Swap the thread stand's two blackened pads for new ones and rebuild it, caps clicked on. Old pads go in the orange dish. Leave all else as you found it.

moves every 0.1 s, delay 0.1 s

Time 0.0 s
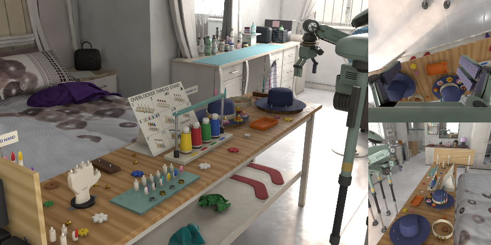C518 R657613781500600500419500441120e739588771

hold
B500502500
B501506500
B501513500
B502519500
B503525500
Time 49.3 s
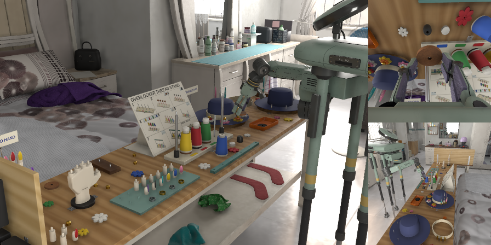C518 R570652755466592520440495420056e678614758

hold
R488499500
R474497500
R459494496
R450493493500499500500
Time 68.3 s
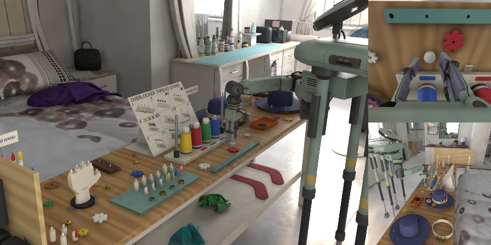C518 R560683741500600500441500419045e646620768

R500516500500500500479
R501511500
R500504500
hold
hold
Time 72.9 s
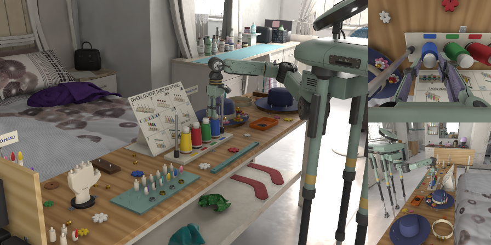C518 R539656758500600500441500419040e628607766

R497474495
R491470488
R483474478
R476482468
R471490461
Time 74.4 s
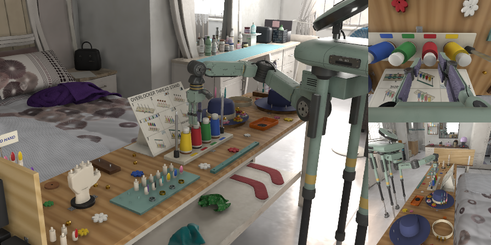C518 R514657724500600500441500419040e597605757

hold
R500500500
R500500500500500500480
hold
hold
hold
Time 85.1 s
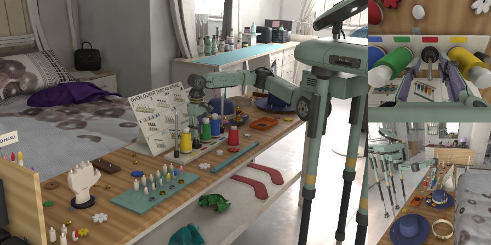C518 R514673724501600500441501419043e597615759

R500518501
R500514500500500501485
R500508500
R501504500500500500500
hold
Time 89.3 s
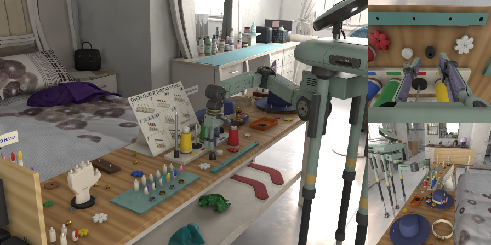C518 R530672702493600504441499419042e603607760

R487471528505500509500
R483488532505500510500
R478505533505501510500
R473519532506501510500
R471528529506501510500
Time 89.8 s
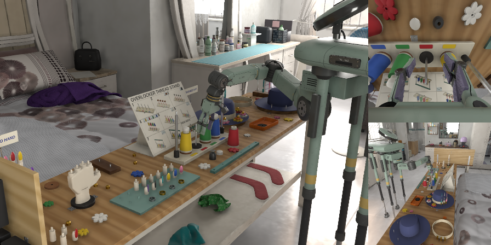C518 R523663715477597512441496420066e609605762

R477535521505500508500
R486538512504500506500e498523504
R494535505
R498529500
R500517499
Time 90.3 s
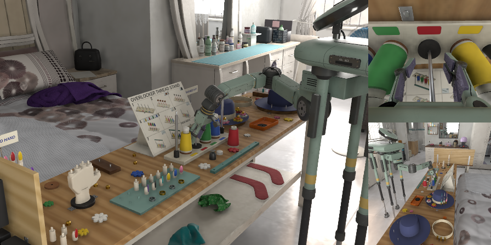C518 R513681725466592520441496420066e608615763

R500507499
hold
hold
R501500500500500500487
hold
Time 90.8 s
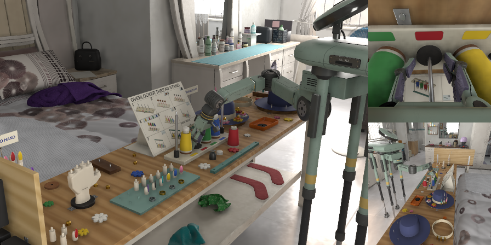C518 R513684725466592520441495420066e608616763

hold
hold
hold
hold
hold
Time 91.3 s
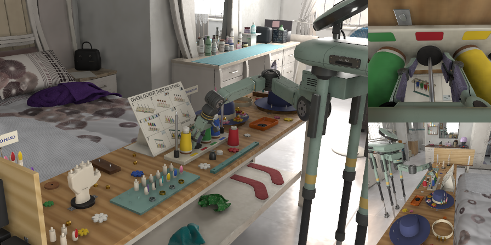C518 R513684725466592520441495420057e608616763

hold
R500491500
R500481500
R500466500
R499457500
R499450500
R500450500
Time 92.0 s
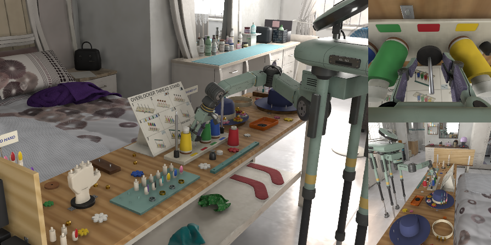C518 R513669725466592520441495420057e609607762

R500454501
R501459500
R506463500500501500500e506487498
R514469502500502500500
R530481508500504500500
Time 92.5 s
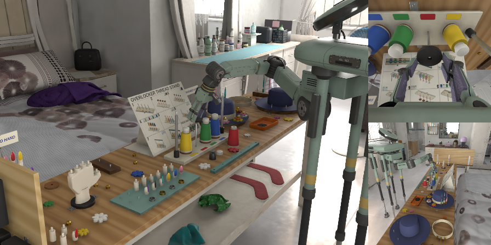C518 R515647725466592520440495420057e613598761

R544493516500506500500
R554505526500508500500
R557512534500510500500
R556516542500511499500
R552517545499511499500
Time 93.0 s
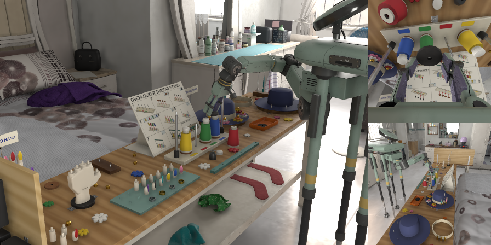C518 R536646735468592524432495427057e634599765

R549518548499512499500
R547518549500512499500e557520494
R547517551501513499500
R546517551500513500500
R547517552500513500500
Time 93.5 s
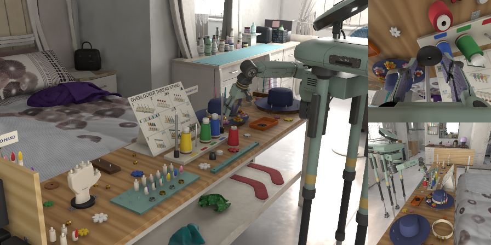C518 R562654759474592529418495443057e665608763

R546517552500513500500
R546518551501513499500
R546517551501512499500
R546517550501512500500e528515483
R548517550500512500500e527517483
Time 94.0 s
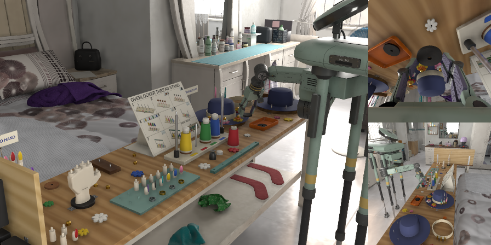C518 R585663786481592534408495462057e686615753

R549518549500511500500
R549518549501510499500
R547518546501509499500
R543517541501508500500
R533514531501505500500
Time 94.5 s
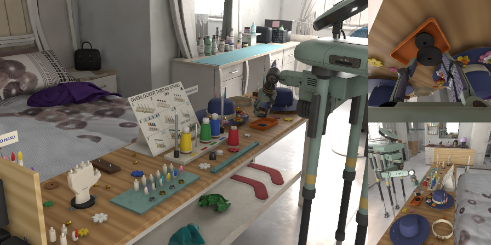C518 R610673811488592537402495480057e697622746

R522510521
R510505511500501500500
R503502504
hold
hold
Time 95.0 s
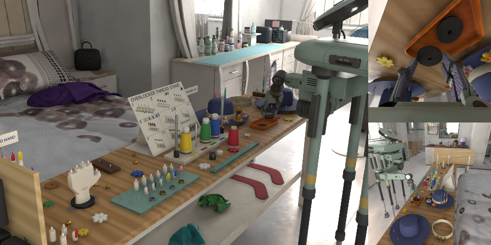C518 R621677821490592538401495486057e700625744

hold
R500508499e501507500
R500517499
R500523500
R500521500
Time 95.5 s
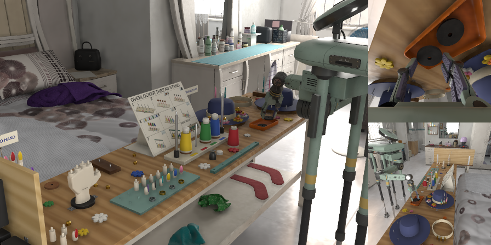C518 R621682820489592538401495485057e700628744

R500516500
R500509500
hold
hold
hold
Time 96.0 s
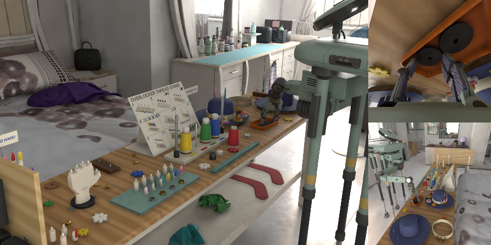C518 R621687820489592538401495485057e700630743

R500500500500500500510
R500500500500500500505
hold
hold
R500495500
R500486500
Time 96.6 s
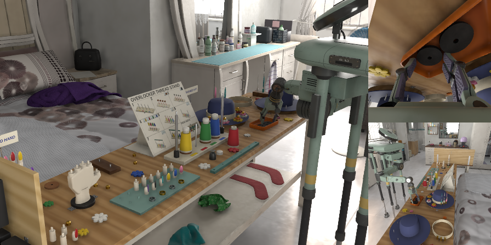C518 R621687820489592538401495485062e700630743

R499474497
R496466492499498499500
R489462482499495499500e501482499
R481465469497493499500e498484501
R475472460497492499508
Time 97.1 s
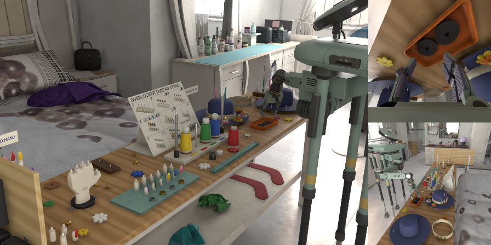C518 R618672815489592536402495481062e700622743

R472478456496491499500
R471481454496490499500
R471482453496489498500
R471482453496489498500
R471482454496490498500
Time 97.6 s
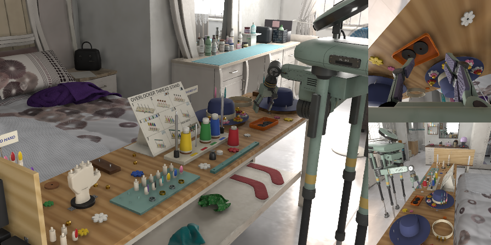C518 R605662794486594530406496467070e698615745

R471482453496490498500
R471483454497491498500
R475486459497493499500
R481491470498496500500
R489495481
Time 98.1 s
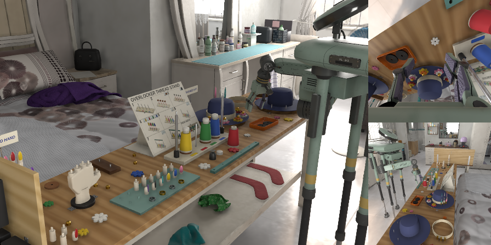C518 R591653771485596523412497452070e689607750

R495499491
hold
hold
hold
hold
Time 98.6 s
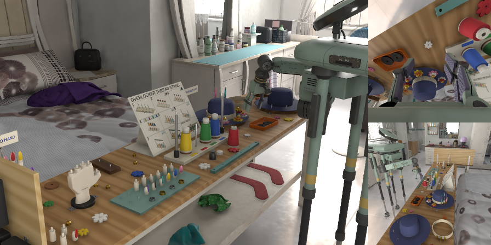C518 R588652766484596521413497451070e687606751

hold
B500501500
B499504500
B498508500
R499499500 B497511500
B496514500
B495517500
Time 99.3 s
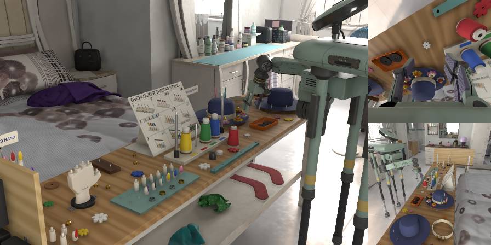C518 R586652764484596521413496451070e685606749

B495520500
B494523500
B494526500
B493529500
B492531500
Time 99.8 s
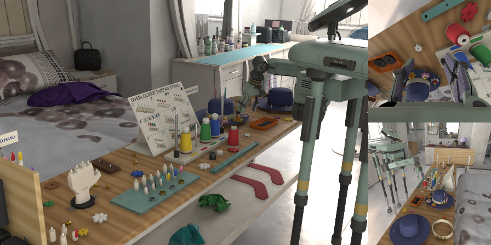C518 R579652756484596521413496451070e678606740

B491534500
B491536500
B490538500
B490539501
B489542501
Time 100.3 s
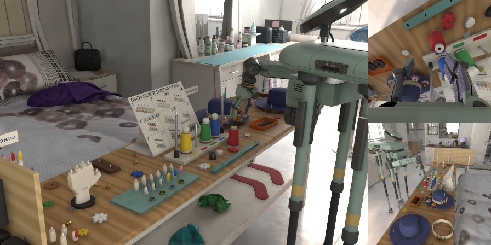C518 R566652740484596521413497451070e664606723

B489543500
B488545500
B488546500
B488546500
B488547500
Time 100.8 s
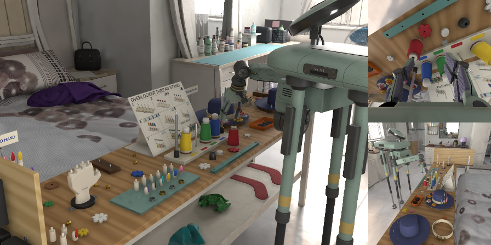C518 R552652724484596521413497451070e651606709

B488548500
B487548500
B487549500
B488548501
B488547501
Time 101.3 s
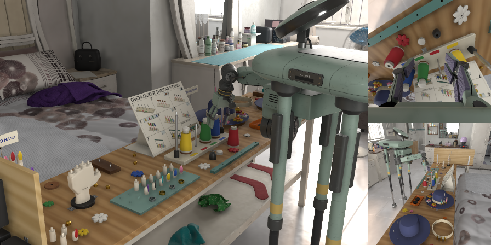C518 R534651702484596521413497451070e632606685

B488547500
B488546500
B488545500
B489544500
B489542500
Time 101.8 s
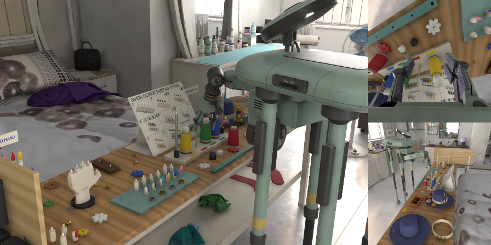C518 R520652685484596521413497451070e619606670

B490540500
B490539500
B491537500
B491534500
B491532500
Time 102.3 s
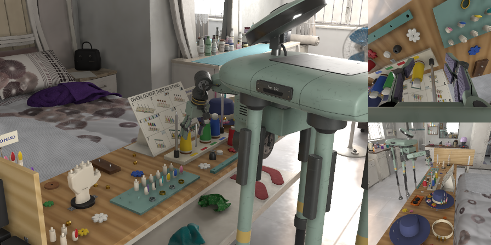C518 R506652668484596521413497451070e606606653

B492529500
B493527501
B494524500
B495521500
B495518500
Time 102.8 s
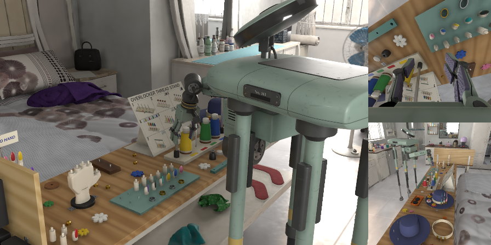C518 R497652656484596521413497451070e596606642

B496515500
B497512500
B498509500
B499505500
hold
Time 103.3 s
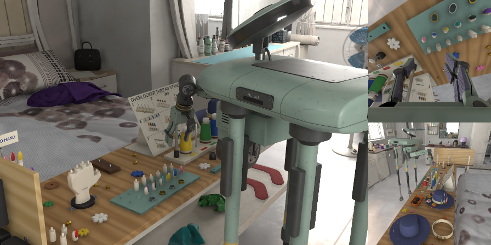C518 R492652650484596521413497451070e591606635

hold
hold
hold
hold
R489503498500499500500
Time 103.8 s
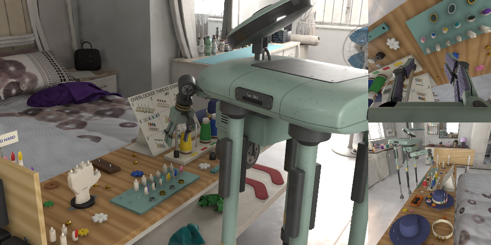C518 R492652650484596521413497451070e591606635

R476505496500498500500
R461509494501496500500
R450511493501494501500
R444512491501493502500
R444512491501492502500
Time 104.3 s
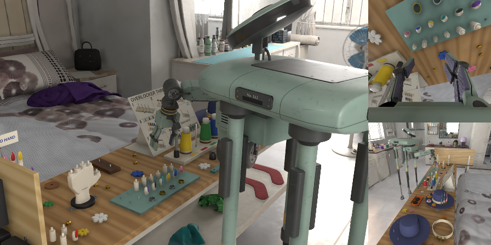C518 R474655648482596521416497445070e577604643

R443511491502491502500
R443511491502490502500
R443511491501490502500
R444511491501490502500
R443511491502489502500
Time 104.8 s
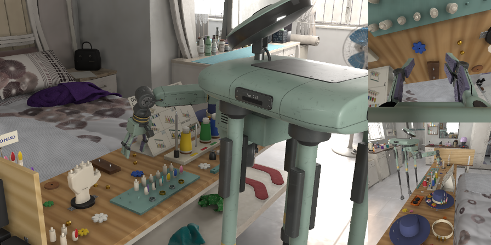C518 R442662643477595519428496431070e545606651

R442511491502489503500
R442511491501489503500
R443511492501489503500
R443512491501489503500
R443513491501489503500
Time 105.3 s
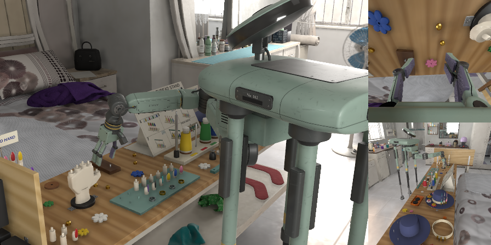C518 R416667639471594516441495420070e524610650

R444513492501490503500
R443514492501490503500
R444514492501491503500
R445515491501491502500
R444516491501492502500
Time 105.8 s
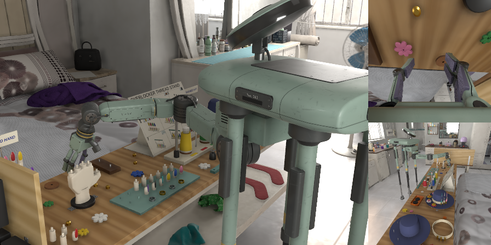C518 R384675634465593511457495410070e495618640

R446516492501493502500
R458514495501495502500
R472511497
R486507499
R495503500
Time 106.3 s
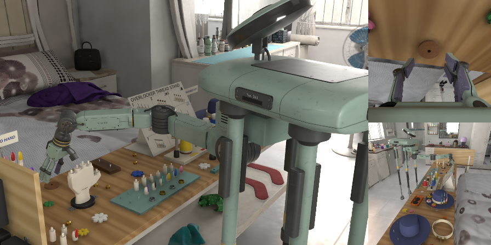C518 R365681630463592509464495407070e478624628

hold
hold
hold
hold
R500507500500500501496
R500514501
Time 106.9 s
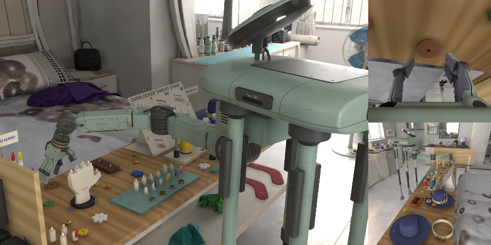C518 R365681631462592509464495407070e479624628

R500518501500500500500
R499516501
R499510500
R500505500
hold
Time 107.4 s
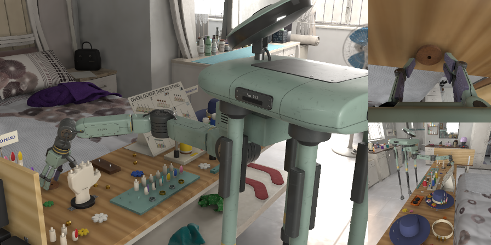C518 R365689631462592509464495407066e478627628

hold
hold
R500500500500500500486
hold
hold
hold
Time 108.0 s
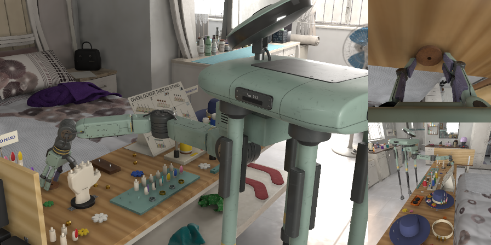C518 R365689631462592509464495407057e479627628

hold
hold
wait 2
R500496500
R501490500
R506475499
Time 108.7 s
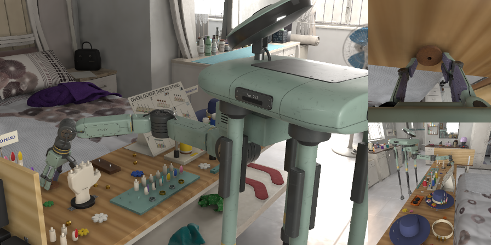C518 R365687631462592510464495407057e479626628

R514462498500501500500e512482511
R526451497500502500500e525477519
R538449496500503500500
R547449496500503499500
R553455495499503499500
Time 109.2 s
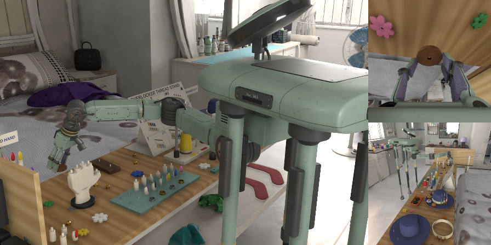C518 R380664629461591512461495408057e492614638

R557461494499504499500
R562466493499504499500
R565475493499504499500
R567483493499504499500
R570491493499504499500
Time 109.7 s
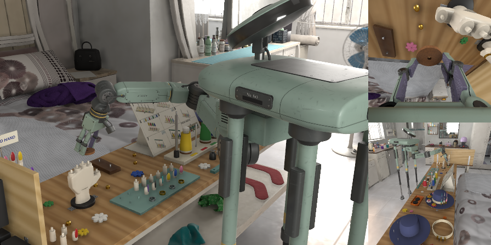C518 R408649626462591514455494411057e513605646

R571496493500504498500
R570502493500504498500
R569505492499503499500
R566507493499503499500e560509499
R561508493499503499500
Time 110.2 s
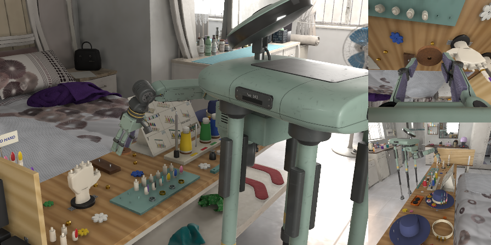C518 R447649622463591516449495414057e551603650

R547508495
R532507496
R516505498
R505502499
hold
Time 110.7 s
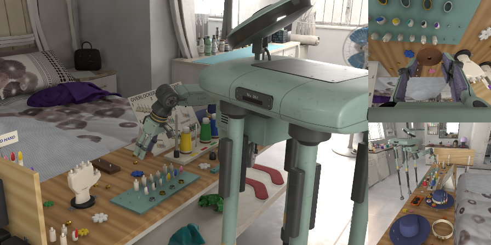C518 R461652620464592516448495415057e565606648

hold
B500499500
B501495500
B502490500
B504485500
B505480500
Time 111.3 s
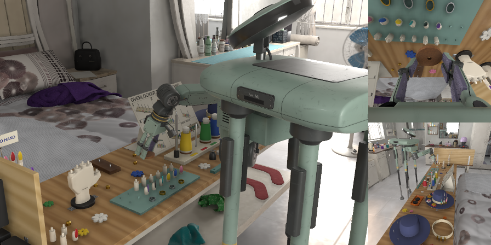C518 R464652623464592516448495415057e567606650

B506475500
B507471501
B508467501
B509464501
B509461500
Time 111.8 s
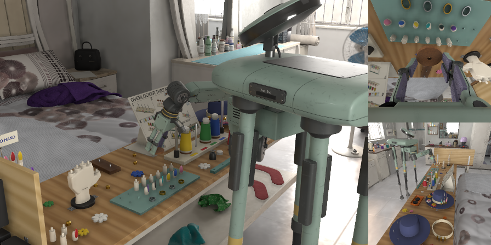C518 R472652633464592516448495415057e575606659

B510459500
B510457500
B511454501
B511455501
B511455500
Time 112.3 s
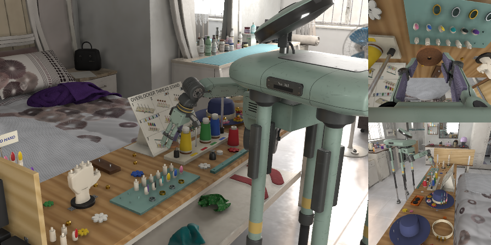C518 R489652652464592516448495415057e592606680

B511455500
B510456501
B510458501
B510460501
B509464500
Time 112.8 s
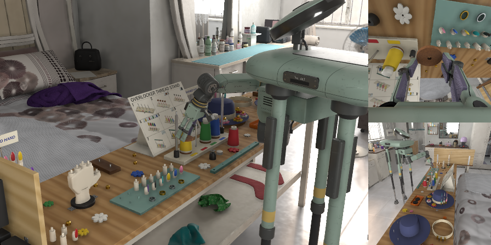C518 R502652668464592516448495415057e604606694

B508468500
B507472500
R500500500 B506475500
B504480500
B503485500
